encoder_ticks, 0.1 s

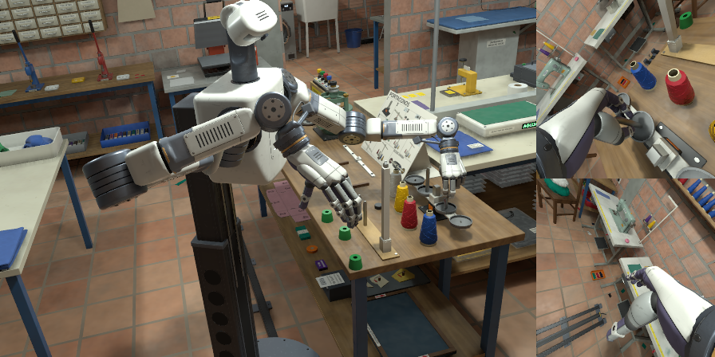R joints 65 110 -39 135 -92 79 -132, 359 -420 475, 0 0 -100, 96 -29 0, 96, tips 15 -12 123, 21 106 124, 4 106 125, -13 107 122, -28 104 102. L joints 40 34 -20 55 74 -86 -86, 598 350 116, 3 3 -100, -19 98 3, 14, tips 15 -32 125, 24 -60 125, 5 -61 125, -10 -43 57, -22 -42 51. Torso joints 830. Base. Camera 549 -1262 976, -31 84 -44, 95 30 -10
2792,3298,1608,3580,1007,2941,546,96,15,-12,123,21,106,124,4,106,125,-13,107,122,-28,104,102,2508,2436,1816,2675,2889,1072,1075,14,15,-32,125,24,-60,125,5,-61,125,-10,-43,57,-22,-42,51,830,0,0,2048

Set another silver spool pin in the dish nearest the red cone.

2793,3300,1607,3580,1008,2940,545,96,15,-12,123,21,106,124,4,106,125,-13,107,122,-28,104,102,2371,2465,1884,2870,2805,1236,1427,18,15,-30,124,24,-62,125,6,-62,125,-10,-41,62,-21,-40,55,830,0,0,2048
